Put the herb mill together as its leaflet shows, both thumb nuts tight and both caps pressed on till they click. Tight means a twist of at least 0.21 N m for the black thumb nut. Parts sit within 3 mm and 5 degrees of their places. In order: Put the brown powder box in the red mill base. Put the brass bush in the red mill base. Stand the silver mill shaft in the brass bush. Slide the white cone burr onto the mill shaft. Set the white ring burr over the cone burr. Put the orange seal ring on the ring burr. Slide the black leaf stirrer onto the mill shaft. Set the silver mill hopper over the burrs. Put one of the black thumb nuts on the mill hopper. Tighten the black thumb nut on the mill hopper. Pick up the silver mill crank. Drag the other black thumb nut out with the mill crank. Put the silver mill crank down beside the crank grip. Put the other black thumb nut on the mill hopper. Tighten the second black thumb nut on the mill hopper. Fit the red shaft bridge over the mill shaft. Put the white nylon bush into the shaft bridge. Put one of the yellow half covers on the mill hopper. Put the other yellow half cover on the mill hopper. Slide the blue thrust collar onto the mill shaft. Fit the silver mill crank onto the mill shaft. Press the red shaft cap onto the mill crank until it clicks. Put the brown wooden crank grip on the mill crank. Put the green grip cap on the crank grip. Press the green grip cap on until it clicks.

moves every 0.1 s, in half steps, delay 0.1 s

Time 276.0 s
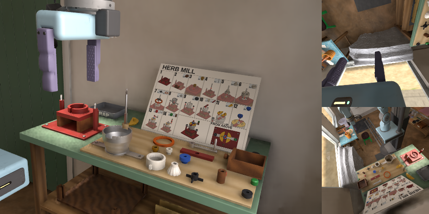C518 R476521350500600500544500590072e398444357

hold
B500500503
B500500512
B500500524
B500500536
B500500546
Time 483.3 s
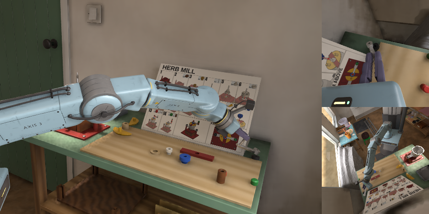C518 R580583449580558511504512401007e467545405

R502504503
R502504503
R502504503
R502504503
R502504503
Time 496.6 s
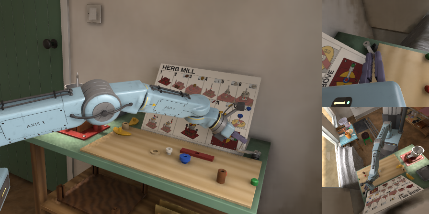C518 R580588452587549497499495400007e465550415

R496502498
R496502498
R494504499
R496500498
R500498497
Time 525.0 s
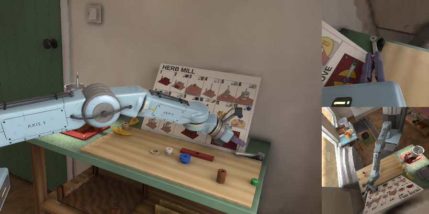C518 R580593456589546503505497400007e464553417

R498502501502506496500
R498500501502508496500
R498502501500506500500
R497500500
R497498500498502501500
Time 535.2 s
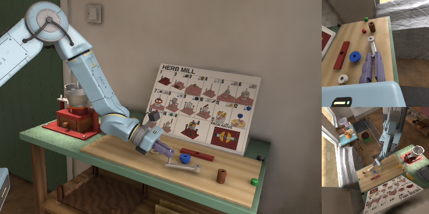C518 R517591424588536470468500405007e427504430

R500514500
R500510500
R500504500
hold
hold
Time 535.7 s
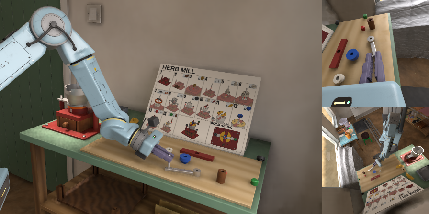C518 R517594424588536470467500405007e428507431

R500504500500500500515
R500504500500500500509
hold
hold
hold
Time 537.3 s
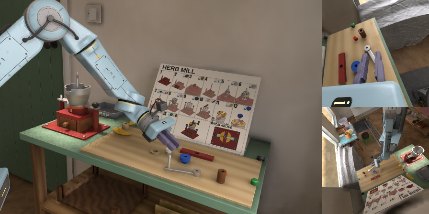C518 R518584421568549445437501422016e431502423

R506500498522556516516
R507502500522558514500
R507502500523558511500
R508502501523556508500
R510500500525556507500
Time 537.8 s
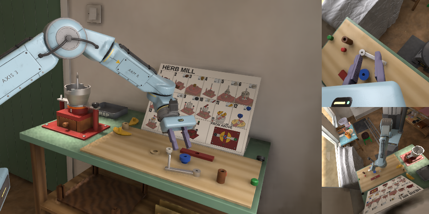C518 R520584421525569432406501467032e442513422

R511500502525558504500
R510500503524558500500
R511502505525556497500
R514502505525556494500
R514502505523558491500
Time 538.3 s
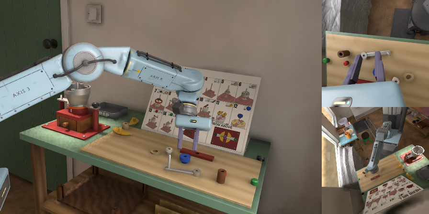C518 R523584422490584447402501520032e454527418

R514500505522556489500
R516500505519556486500
R516502505518556484500
R516504505519556482500
R518502504518558480500
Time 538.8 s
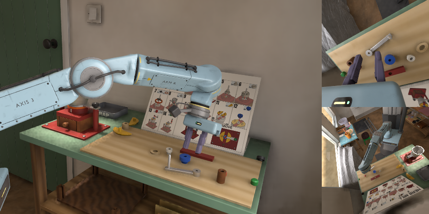C518 R527584423479594475427502568032e461533410

R521500505515558479500
R521502505512556479500
R521502502510556476500
R520500500508550477500
R514500502505538484500
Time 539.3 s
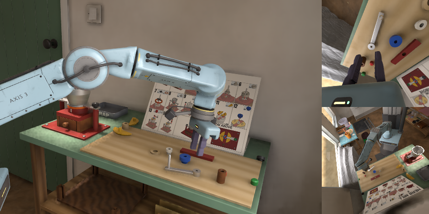C518 R533585424491600497473501596032e459525405

R510500500502524489500
R504500499501512494500
hold
hold
hold
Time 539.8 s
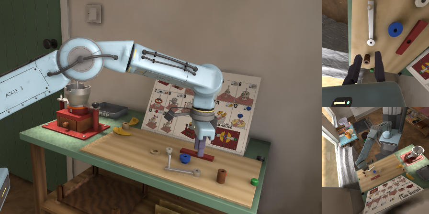C518 R535585425500600500494500600032e457521405

R503518500
R504538502500502500500
R504550502
R501550502
R500552500
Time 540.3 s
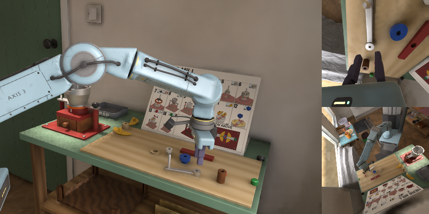C518 R536592425500600500495500600032e458524406

R502550499
R500534497
R499520496
R499508496
hold
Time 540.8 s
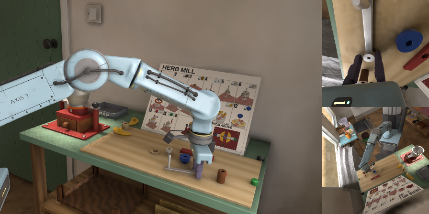C518 R536603424500600500495500600032e460527406

hold
R500500500499500498468
hold
hold
hold
hold
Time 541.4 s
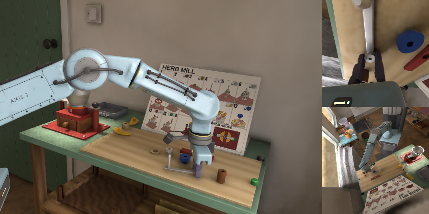C518 R536603424501600500495500600023e459527406

hold
R500482500
R500466500500504500500
R497462492500522500500
R495470486501540502500
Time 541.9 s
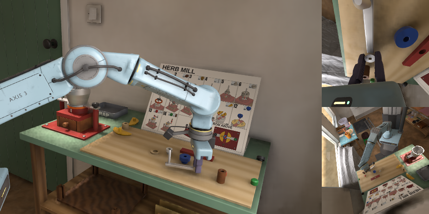C518 R535598424501600500498500600023e459526406

R490480483501552502500
R489492481498558501500
R490498480498558501500
R490500480500558500500
R490502480500558500500
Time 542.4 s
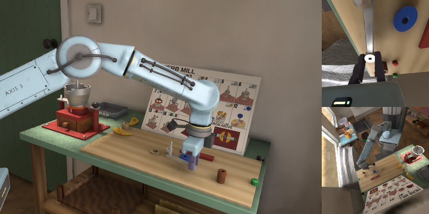C518 R533595419500600500548500588023e456521407

R490502480500558500500
R489502478500558500500
R489500478499558498500
R490502480500558500500
R489504481500560500500
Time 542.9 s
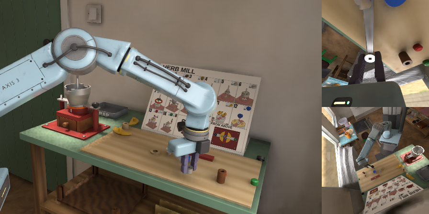C518 R531595414500600499585500553023e453518409

R489504478500560500500
R490504480500558500500
R490506480500558500500
R490506480500558500500
R490506480500558500500
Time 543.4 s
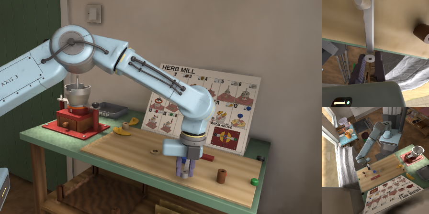C518 R527597407500600499600500494023e451517411

R490508483500554500500
R492506486500542500500
R495504489500528500500
R496502495500514500500
hold
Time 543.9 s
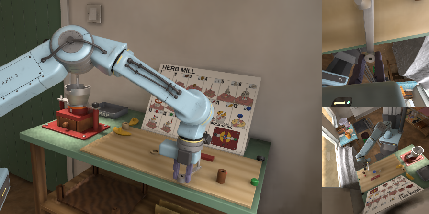C518 R525598403500600499590500456023e450517414

hold
R501508502
R502518503502502499500
R502518503503502498500
R502514503
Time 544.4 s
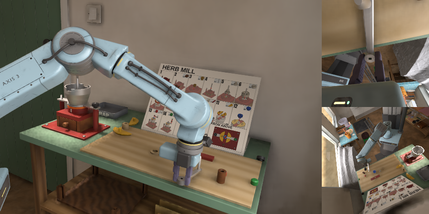C518 R526601404500600500589500454023e451518415

R501510502
R500508500
R500504500
hold
hold
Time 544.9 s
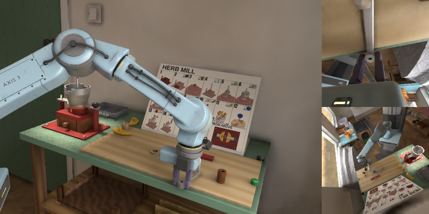C518 R526603404501600501589500454023e451519415

hold
R500500500500500500515
R500500500500500500509
hold
hold
hold
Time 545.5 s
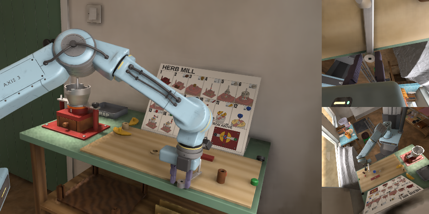C518 R526603404501600501589500454032e451519415

hold
R502496499
R503488498
R503474498
R502464499
R500464500
R500472500
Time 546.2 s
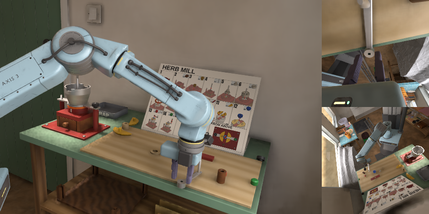C518 R526598404501600501589500454032e450517414

R500486500
hold
hold
R492498496500512500504
R483496493500524500500
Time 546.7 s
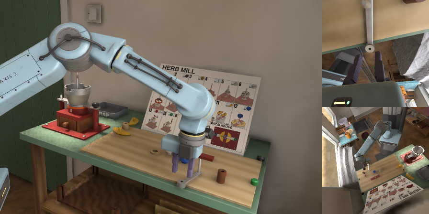C518 R526594404501600501589500454032e450516413

R471494487500538500500
R462494481501550502500
R459492480501556502500
R462492481503560500500
R467496485506560501500
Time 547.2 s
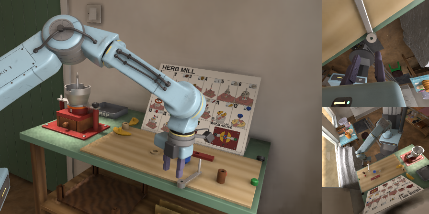C518 R518593400501600501565500424036e444511417

R472498486508560501500
R476498488511558502500
R479498488511558502500
R483500487513558501500
R486500491514558499500
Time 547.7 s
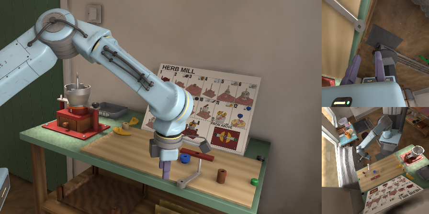C518 R511592396502600509514508401036e440509419

R489500491516558501500
R491502491516558501500
R491504491517556500500
R493502493520556500500
R495502494523556501500
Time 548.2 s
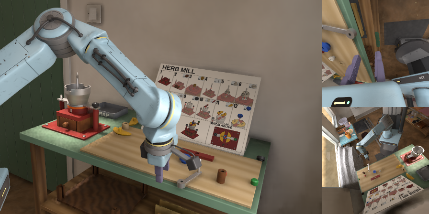C518 R508592394510597520460523411036e439508421

R495506496526554501500
R496506498528552502500
R498506497531552502500
R499506498534548505500
R500508500536546506500
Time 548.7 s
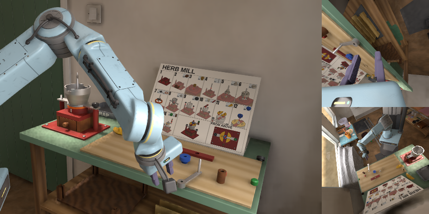C518 R507593393522591534425538446036e439508419

R501510502539546506500
R501510502541542505500
R502510503544540503500e520510480
R505508504546540502500
R506510505547536503500
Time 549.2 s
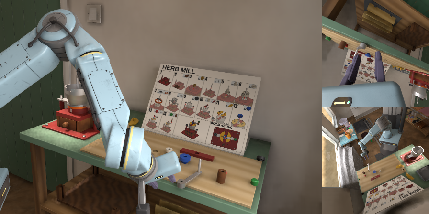C518 R507596393538574555410543504036e444510414

R507512507548534502500
R510512510552530500500
R512510516553528499500
R516510518555522497500
R516512523556518496500
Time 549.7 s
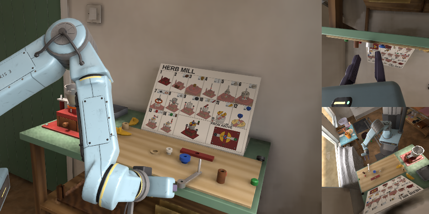C518 R509599395558544569418529550036e452514406

R521510522555514495500e541546461
R520510525553508491500e540550466
R516508518541506492500
R509506513528504494500
R503502508515502497500
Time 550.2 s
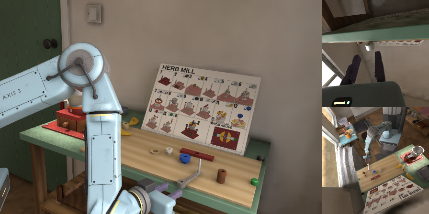C518 R514602401567506574426503567036e462526396

hold
hold
hold
R509500509
R518498519
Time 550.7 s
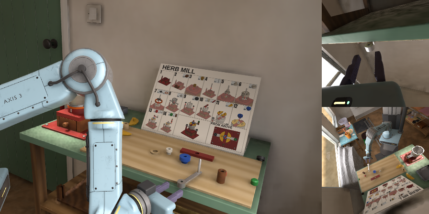C518 R515602402568500573427500568036e463528395

R522498524500502500500
R522498524
R520500520
R515500514
R513500508
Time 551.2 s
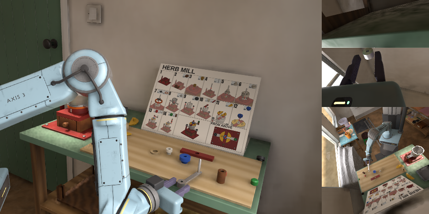C518 R520602408569500573427500569036e462529400

R511500505
hold
hold
R500500500500500500464
hold
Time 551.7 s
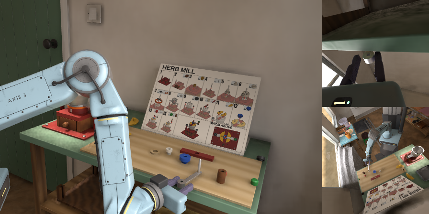C518 R522601409569500573427500569036e462529401

hold
hold
hold
hold
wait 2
R500488500
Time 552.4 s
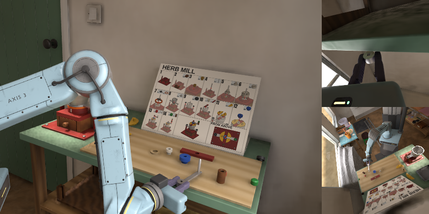C518 R522601409569500573427500569023e462529401

R500478500
R500474500
R500478500
R500486500
hold
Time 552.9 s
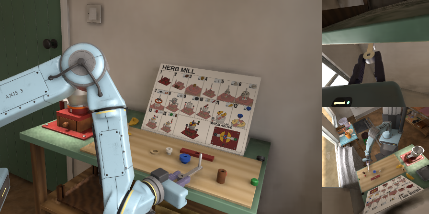C518 R522597409569500573427500569023e460525401

hold
hold
R500486500494502495500e491490511
R499468498486502488500e482476516
R495444496476504480500
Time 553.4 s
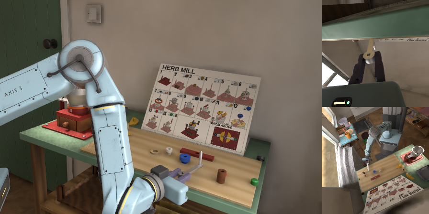C518 R522594409569501572428505569023e459524402

R495428494467506472500
R499420498460506465500
R506426501456506463500e450448526
R509436506453506462500e455462530
R514448509451504464500e461472528
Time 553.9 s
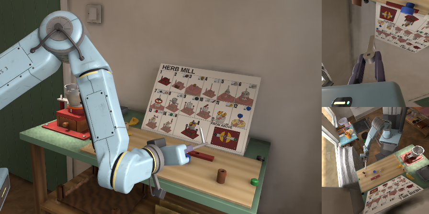C518 R522575409573505568439549563023e448510407

R518460512450502465500e470482527
R519468516450502465500e475490530
R520474518450502465500e479496532
R523478518450500465500e482502533
R524482520450500465500e486508535
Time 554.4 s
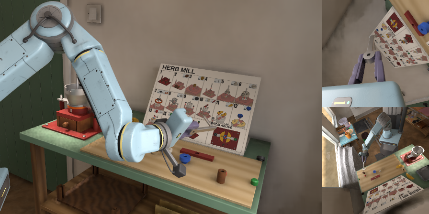C518 R528565413577511563464589529023e439505415

R525484521450500465500e487512537
R527488520449500468500e488516538
R528490522448500469500e489520540
R530490525448498469500e492524540
R530492525446498470500e495528541
